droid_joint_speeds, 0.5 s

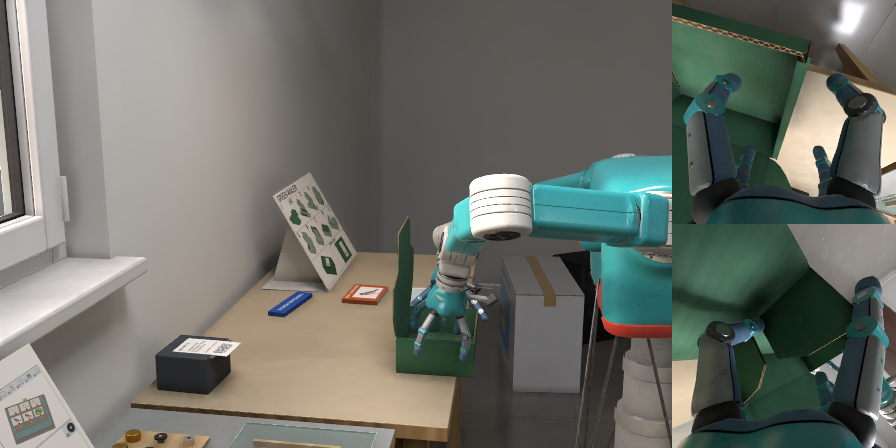R joints 60 49 -67 102 96 -48 -38, 444 -70 797, -1 67 -74, 0 74 67, 91, tips 0 -37 123, 87 0 116, 0 68 123, -95 0 110. L joints 94 57 -100 118 79 -52 53, 437 153 826, 20 -19 -96, -83 49 -26, 113, tips 0 64 123, 64 0 123, 0 -63 123, -64 0 123. Torso joints 368. Base. Camera 280 1746 1410, 22 -95 -21, -98 -22 -1

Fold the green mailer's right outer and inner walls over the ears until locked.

[0.00, 0.00, 0.00, 0.00, 0.00, 0.00, 0.00, 0.28, 0.000, 0.000, 0.000, 0.000, 0.000, 0.000, 0.000, 0.000, 0.000, 0.000, 0.000, 0.000, 0.05, -0.47, -0.04, -0.50, 0.47, -0.45, -0.62, 0.10, 0.000, 0.000, 0.000, 0.000, 0.000, 0.000, 0.000, -0.002, 0.001, 0.000, 0.000, 0.000, 0.000, 0.000, 0.000, 0.000]
